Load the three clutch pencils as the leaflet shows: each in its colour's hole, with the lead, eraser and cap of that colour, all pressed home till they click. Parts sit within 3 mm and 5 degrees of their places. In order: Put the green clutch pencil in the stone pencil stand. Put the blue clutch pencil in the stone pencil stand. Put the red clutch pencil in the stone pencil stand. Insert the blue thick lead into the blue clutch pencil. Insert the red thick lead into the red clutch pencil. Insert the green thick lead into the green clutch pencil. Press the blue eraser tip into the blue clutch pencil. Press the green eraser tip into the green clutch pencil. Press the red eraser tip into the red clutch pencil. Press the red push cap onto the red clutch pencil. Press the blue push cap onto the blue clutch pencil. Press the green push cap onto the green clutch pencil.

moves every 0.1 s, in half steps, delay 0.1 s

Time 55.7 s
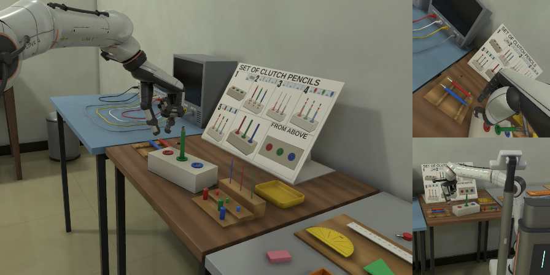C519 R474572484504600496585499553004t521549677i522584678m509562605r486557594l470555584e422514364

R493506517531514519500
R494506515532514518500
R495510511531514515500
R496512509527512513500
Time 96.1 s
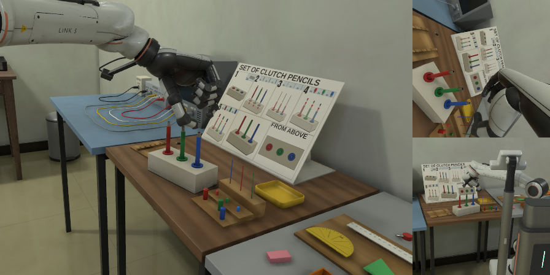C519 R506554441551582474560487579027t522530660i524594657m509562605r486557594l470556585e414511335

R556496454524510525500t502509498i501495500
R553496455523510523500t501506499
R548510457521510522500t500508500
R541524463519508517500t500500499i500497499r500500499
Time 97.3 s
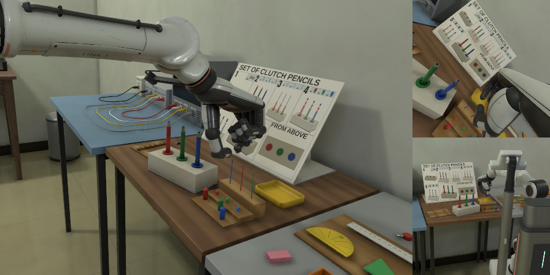C519 R522570428524597493572487568005t524548654i526585657m509562605r486557594l470556584e411511335

hold
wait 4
R501508503
R502518505
R502522505
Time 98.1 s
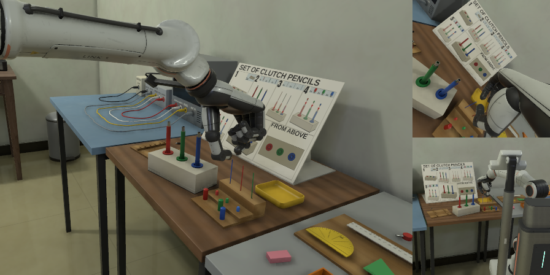C519 R522570428524597493572487568005t524548654i526585657m509562605r486557594l470556584e411511335

R501518503
R499516502
R500514500
hold
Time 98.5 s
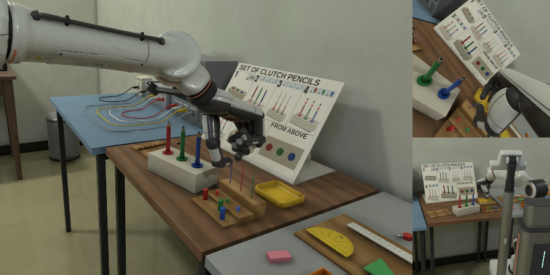C519 R523575429524597493572487568005t524548654i526585657m509562605r486557594l470556584e412511336

R499500497
hold
hold
hold
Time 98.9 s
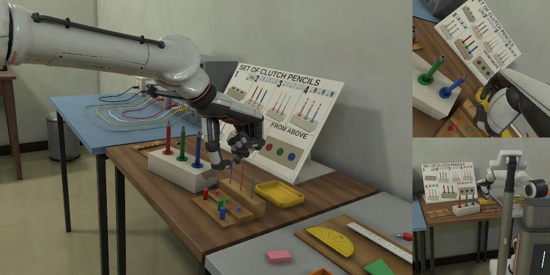C519 R523576429524597493572487568005t524548654i526585657m509562605r486557594l470556584e412511336

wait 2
Rt500505500i500495500
hold
Rt500505500i500495500
Rt500503500i501495500
Rt500503500i501495500
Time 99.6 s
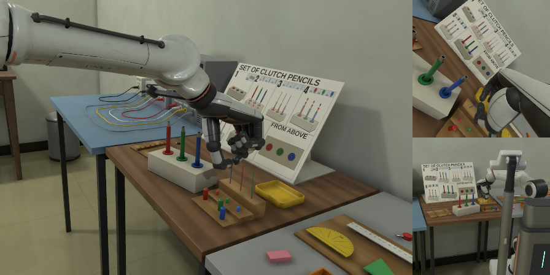C519 R523576429524597493572487568000t524553655i526580657m509562605r486557594l470556584e412511336

Rt500503500i501494500
Rt500504500
Rt500500499i500499499
Rt500502498i500497497m500500498r500500497l500500498
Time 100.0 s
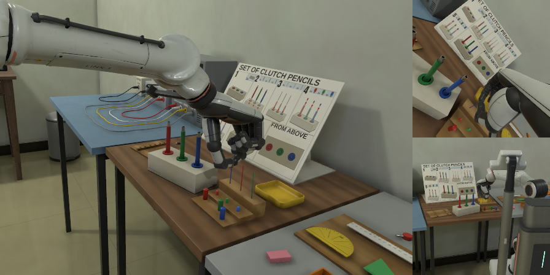C519 R523576429524597493572487568000t524556655i527576658m509562605r486557594l470556584e412511336

Rt501502498m500499495r500500496l501500496
Rr500500496
Rm500500495r500500496l501501496
Rm500500496r500500496l500501497
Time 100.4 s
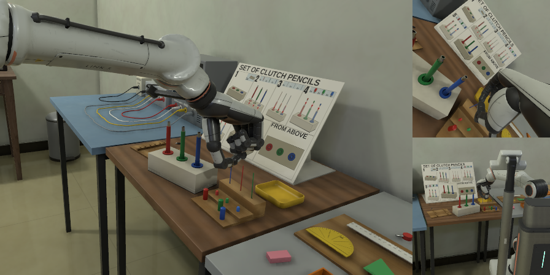C519 R523576429524597493572487568000t525556654i526575656m509561600r486557590l470556580e412511336

Ri500498499m500500496r500501496l500501497
Rm500501497l500501498
R501492498
R501480498m500501498r499502498
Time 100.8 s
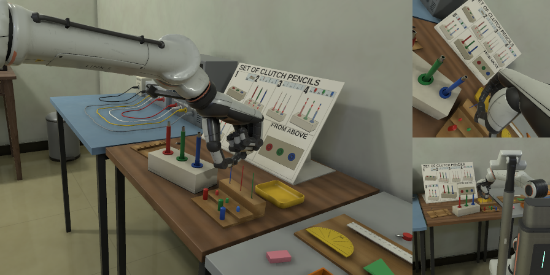C519 R523576429524597493572487568000t525556654i526575656m509562595r486558585l469558577e412511336

R500462500
R498444499
R489428506
R474422515
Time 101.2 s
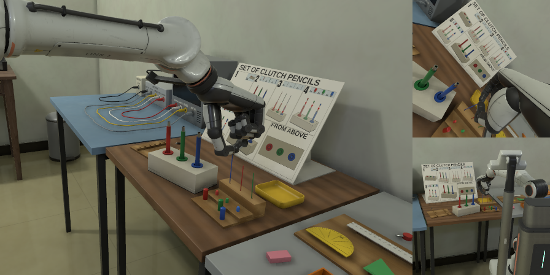C519 R523567430524597493572487568000t525556654i526575656m510563594r486559584l469558576e412511336

R459422526
R449424535
R443424537
R443428537
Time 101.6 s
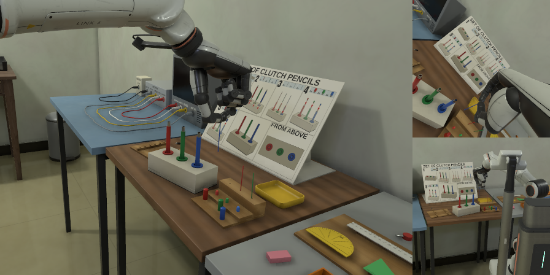C519 R513550436524597494572486568000t525556654i526575656m510563594r486559584l469558576e412511335

R449438533
R459458526
R473484517
R488504508
